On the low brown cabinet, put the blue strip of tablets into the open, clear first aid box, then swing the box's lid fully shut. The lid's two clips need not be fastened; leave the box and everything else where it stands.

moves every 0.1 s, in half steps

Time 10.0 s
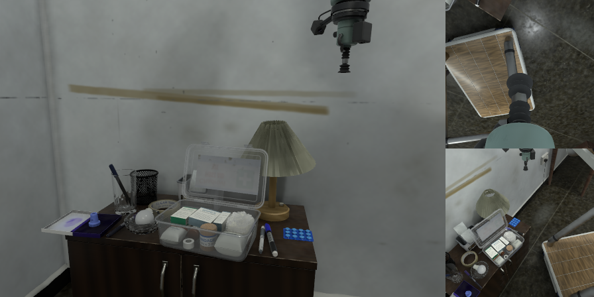C511 R563489401500600500581500559040e546348405

R501498498
R499514497
R497540497502502501500
R495566496504504502500
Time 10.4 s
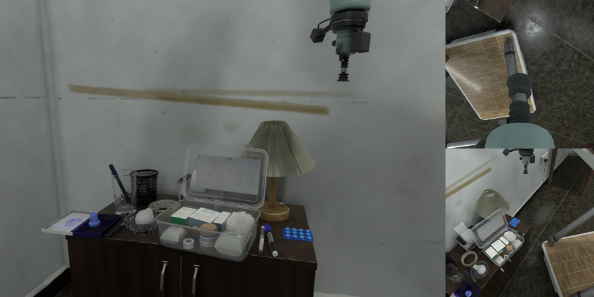C511 R563496400500600501581500558040e546352408

R494588495505506502500
R492600494505506502500
R492602494505506502500
R491600496506508501500
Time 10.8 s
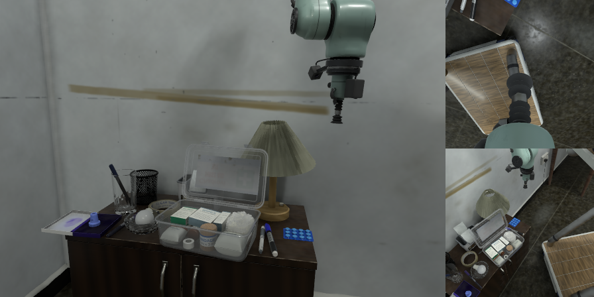C511 R561518400498600504584499554040e547375416

R491600496506508501500
R489602500505506502500
R488602501505508502500
R484600506505508502500
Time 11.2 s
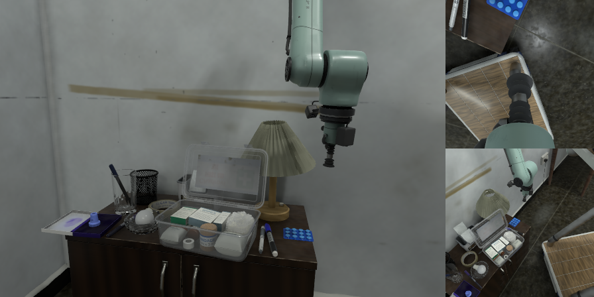C511 R558542400497600508587499549040e547399418

R482598511505506502500
R479596517
R477594522503502499500
R475582526503502499500
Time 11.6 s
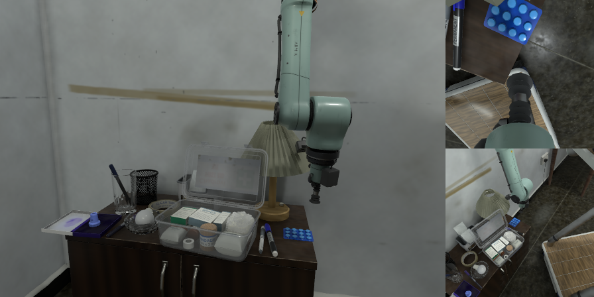C511 R553563405497599510588498547040e543420415

R478564525504502502500
R486538518
R492514507
hold
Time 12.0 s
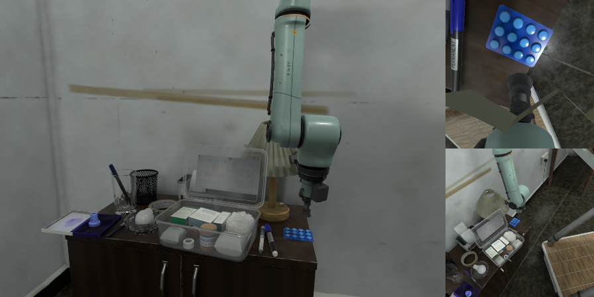C511 R551571408496599512589498546040e540429413

hold
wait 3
R503496499
hold
R501496498
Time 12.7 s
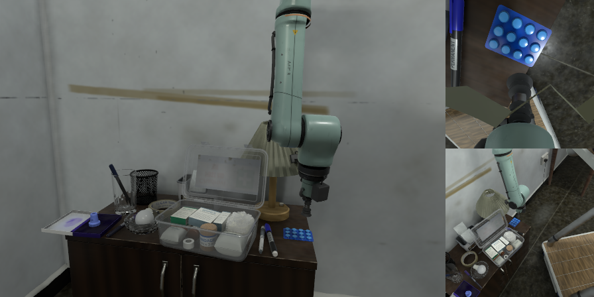C511 R551571408496599512589498546040e540429413

hold
hold
R497524507500500500460
R493550515
R491556516
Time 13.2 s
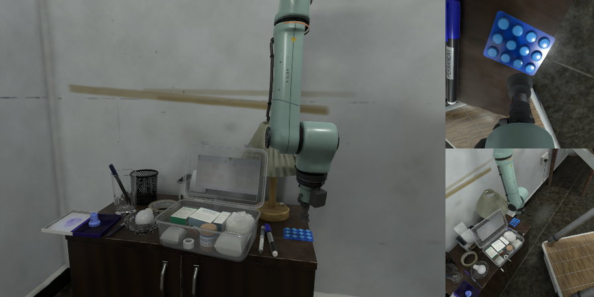C511 R550576410496599511589498546040e539434411

R493550515
R496540509
R496530505
R499514502
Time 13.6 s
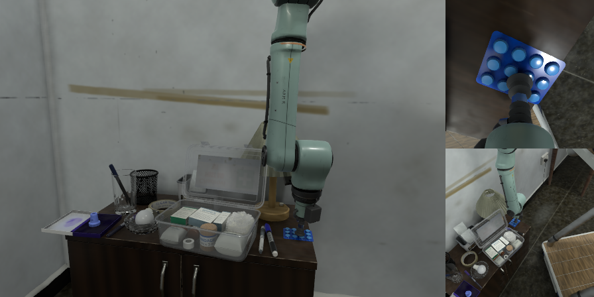C511 R549586413496599512589498546000e538444407

R501504498
hold
hold
R496480489
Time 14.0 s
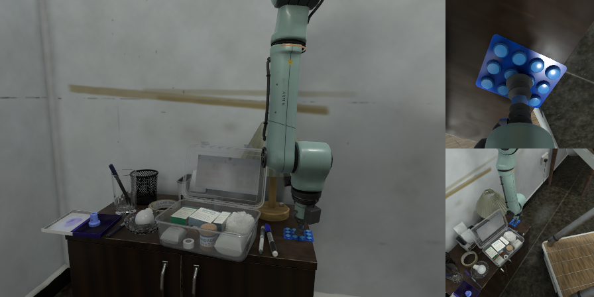C511 R549586413496599511589498546000e538444406

R493458477
R490434469e499440526
R487420466e498426530
R476418465e484426526
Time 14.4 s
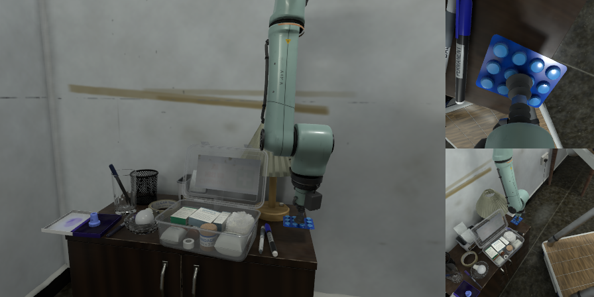C511 R547573407496599512589498546000e537432412

R462424468e468432518
R442440478498504499500e444448508
R422460489496508498500
R408482500496508498500
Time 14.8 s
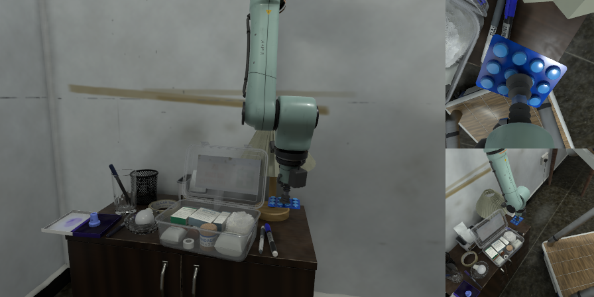C511 R534560402497599510590498544000e524420413

R400496508496508498500
R398500511496508500500
R398500511496506500500
R399500510496506500500
